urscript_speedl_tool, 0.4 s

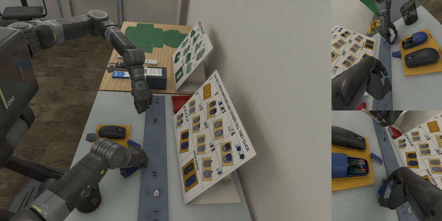R -70 676 456, -1 100 -2, 61 2 79, 33, tips 15 13 124, 14 79 126, 6 43 68, -10 41 61, -22 40 55. L -72 615 704, -1 100 0, -39 0 92, 0, tips 18 -37 106, 18 -57 108, 6 -43 74, -10 -40 66, -22 -39 59. Base. Camera 1493, 5 65 76, 100 -7 0

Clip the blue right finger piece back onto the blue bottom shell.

speedl(in_tool([0.015, -0.006, 0.000, 0.00, 0.02, 0.67]), a=5) # right
rq_move(207) # right
set_thumb([0.000, 0.000, 0.000]) # right
set_index([0.000, 0.000, 0.000]) # right
set_middle([0.000, 0.000, 0.000]) # right
set_ring([0.000, 0.000, 0.000]) # right
set_little([0.000, 0.000, 0.000]) # right
speedl(in_tool([0.000, 0.000, 0.000, 0.00, 0.00, 0.00]), a=5) # left
rq_move(253) # left
set_thumb([0.000, 0.000, 0.000]) # left
set_index([0.000, 0.000, 0.000]) # left
set_middle([0.000, 0.000, 0.000]) # left
set_ring([0.000, 0.000, 0.000]) # left
set_little([0.000, 0.000, 0.000]) # left
set_base([0.000, 0.000, 0.000])
